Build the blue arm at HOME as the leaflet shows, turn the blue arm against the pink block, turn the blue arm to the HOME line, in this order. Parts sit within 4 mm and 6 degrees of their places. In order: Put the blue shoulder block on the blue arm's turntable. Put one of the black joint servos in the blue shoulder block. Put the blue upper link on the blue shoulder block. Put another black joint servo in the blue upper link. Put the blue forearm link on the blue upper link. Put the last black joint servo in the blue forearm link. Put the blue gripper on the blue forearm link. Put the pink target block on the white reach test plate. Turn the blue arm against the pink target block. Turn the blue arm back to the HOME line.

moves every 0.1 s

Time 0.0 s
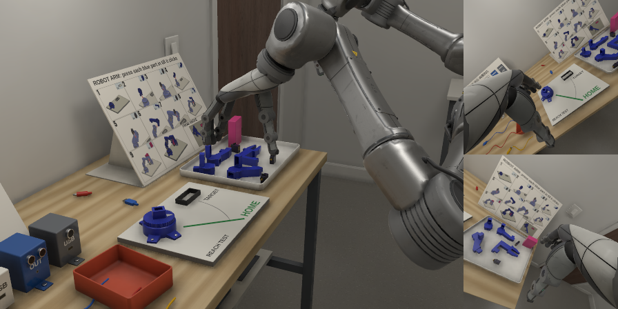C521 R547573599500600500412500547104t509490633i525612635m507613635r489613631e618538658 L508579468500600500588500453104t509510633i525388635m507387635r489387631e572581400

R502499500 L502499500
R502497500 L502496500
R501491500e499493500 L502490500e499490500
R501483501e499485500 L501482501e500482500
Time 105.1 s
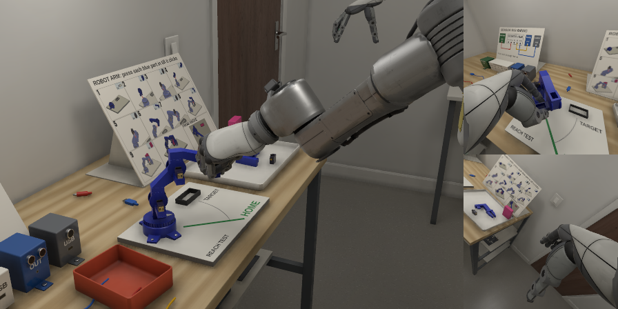C521 R600562664500600500402500520104t509490633i525612635m506613635r489613631e710519673 L493600486480583551595504532005t516465633i518436635m507451567r488453560e575522404

Lt500501500i499500500
Lt500501500i500500499
Lt500501500i500500499
L502496497t499505500i499497499m500500501
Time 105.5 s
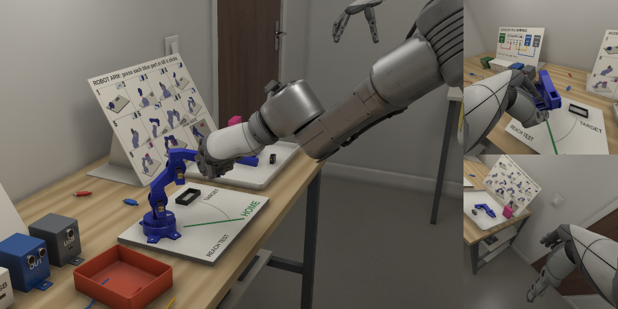C521 R600562664500600500402500520104t509490633i525612635m506613635r489613631e710519673 L493601486480583551595503532007t516466633i517434635m507451567r488453560e575522404

L503490493t499508500i499491500m500500502r500502505
L505480489i499489500m500502508r500501505
L506470487i499493501m500501505r500501506
L506459487499502500500t500499500i500499500m499501510r501502507e528481495
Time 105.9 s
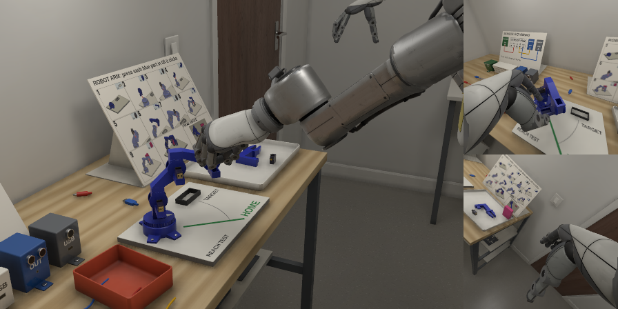C521 R600562664500600500402500520104t509490633i525612635m506613635r489613631e710519673 L495591481480583551595504531019t515474633i516424635m507453574r488454566e581516402

L506451491497504499500t501488498i502511498m499500505r501502505
L506451500494508498500t500499501i500501500m499500506r501502504
L507459512490511498500t500499501i499502501
L510472527489512498500t499501501i499500501m500500501r500500501
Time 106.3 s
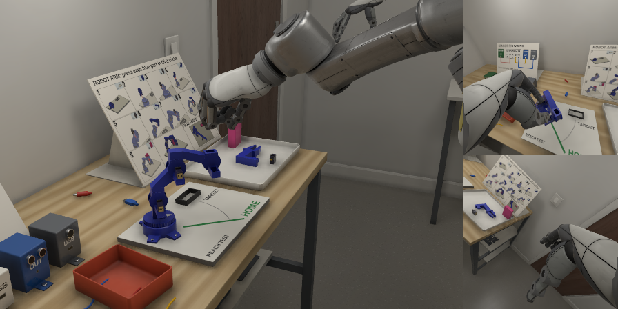C521 R600562664499600500402499520104t509490633i525612635m506613635r489613631e710519673 L497573483488589544598504519014t515470634i516427636m506453580r490457571e590509402

L514485541490511498500t501482495i502518495m500500498r500499498
L517493549492509498500t500499500i500502500m501500500r499500500
L518497553494507499500t500494499i501506499m500499500
L518498553495506500500t498509503i498492503m500500502r500500501
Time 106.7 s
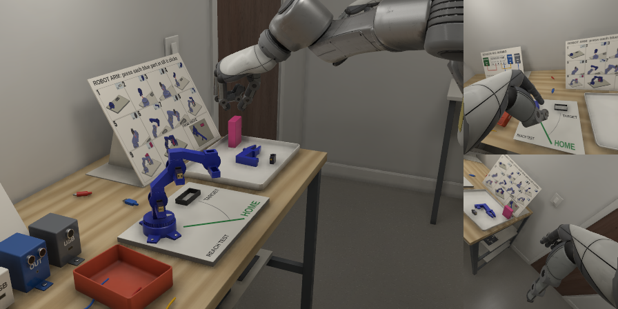C521 R600562664500600500402500520104t509490633i525612635m506613635r489613631e710519673 L504571504495593536600503507003t516463633i517435634m507453580r489457571e575517405

L518499553495506500500t499505501i499496501
L519499553495506500500e443531535
L519499553495506500500e444529543
L519498554495506500500t500501500e446526550
